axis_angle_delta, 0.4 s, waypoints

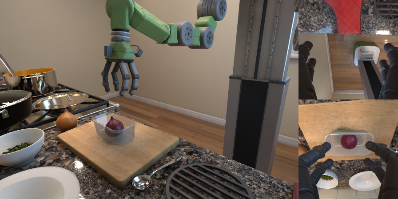R 691 -193 178, 15 0 -99, -1 100 0, 63, tips 19 -39 146, 18 40 146, -18 39 146, -18 -40 146. L 589 346 261, 0 0 -100, 0 -100 0, 126, tips 18 74 147, 18 -74 147, -18 -74 147, -18 74 147. Camera 1026 292 334, -66 -68 -32, -71 71 -5

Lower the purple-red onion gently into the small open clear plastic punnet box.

right position: -0.7 -0.1 0.8; rotation: -0.06 1.00 0.02 0.7; gripper: 6.3; thumb: 0.0 0.0 0.0; index: 0.0 0.1 0.0; middle: 0.0 0.0 0.0; ring: 0.0 0.0 0.0
left position: 0.1 0.0 0.0; rotation: 0.56 -0.83 -0.05 0.1
